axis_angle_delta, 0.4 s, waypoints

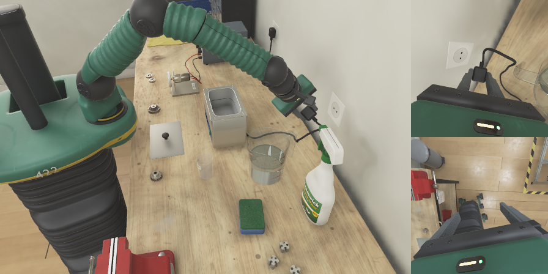R 401 -204 309, 0 0 -100, 0 -100 0, 110. L 324 763 162, -12 63 -77, -8 -78 -62, 35. Base. Camera 908 203 753, -70 26 -66, 40 91 -6

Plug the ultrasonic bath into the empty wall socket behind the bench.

right position: 0.0 0.0 0.0; rotation: 0.73 -0.68 0.01 0.1
left position: 0.2 0.1 0.6; rotation: 0.16 0.60 -0.79 30.6; gripper: 0.0
base: 0.0 0.0 0.0
